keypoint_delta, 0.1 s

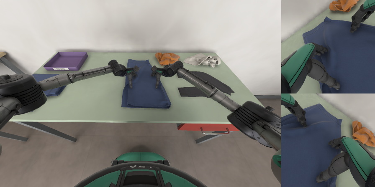R 100 479 487, -21 98 -1, -17 -3 98, 96, tips 15 -12 123, 21 106 124, 4 106 125, -13 107 122, -27 101 104. L -55 481 490, 20 98 -1, -18 3 -98, 96, tips 15 12 123, 21 -106 124, 4 -106 125, -13 -107 121, -28 -104 103. Base. Head 0 46. Camera 1299, 0 79 61, 100 0 0

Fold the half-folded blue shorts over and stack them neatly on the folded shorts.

R500502500t500500500i500500500m500500500r500500499l499503498 L500503500500500500500501500t500500501i500500500m499500501r500502501l500499500 B500500500 E500500
